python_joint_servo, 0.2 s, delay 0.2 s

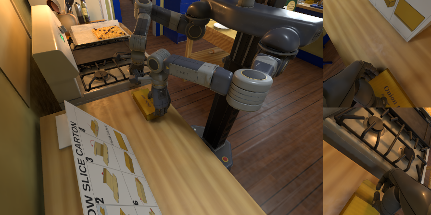R joints 47 101 -98 101 93 -91 148, 447 -213 950, 3 41 -91, -9 -91 -41, 0, tips 17 38 106, 19 56 108, 6 43 74, -10 40 66, -21 39 60. L joints 14 98 -94 83 98 -87 153, 472 -20 971, -6 -59 -80, -8 -80 60, 60, tips 15 -9 124, 21 -84 125, 4 -85 125, -13 -85 122, -28 -87 109. Torso joints 563. Base. Camera 756 466 1499, -41 -59 -69, -83 55 2
right.servo_j([0.818, 1.761, -1.716, 1.759, 1.617, -1.583, 2.587])
right.gripper.move(0.000)
right.move_thumb(0.017, 0.038, 0.106)
right.move_index(0.019, 0.056, 0.108)
right.move_middle(0.006, 0.043, 0.074)
right.move_ring(-0.010, 0.040, 0.066)
right.move_little(-0.021, 0.039, 0.060)
left.servo_j([0.241, 1.711, -1.648, 1.440, 1.714, -1.515, 2.663])
left.gripper.move(0.060)
left.move_thumb(0.015, -0.009, 0.124)
left.move_index(0.021, -0.084, 0.125)
left.move_middle(0.004, -0.085, 0.125)
left.move_ring(-0.013, -0.085, 0.122)
left.move_little(-0.028, -0.087, 0.109)
torso.move(0.563)
base.move(0.000, 0.000, 0.000)

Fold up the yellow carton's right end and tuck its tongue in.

right.servo_j([0.656, 1.763, -1.878, 1.724, 1.512, -1.679, 2.709])
right.move_thumb(0.017, 0.037, 0.106)
right.move_middle(0.006, 0.044, 0.075)
left.servo_j([0.241, 1.712, -1.648, 1.441, 1.715, -1.514, 2.662])
left.move_thumb(0.015, -0.010, 0.124)
left.move_ring(-0.013, -0.084, 0.122)
left.move_little(-0.027, -0.087, 0.109)
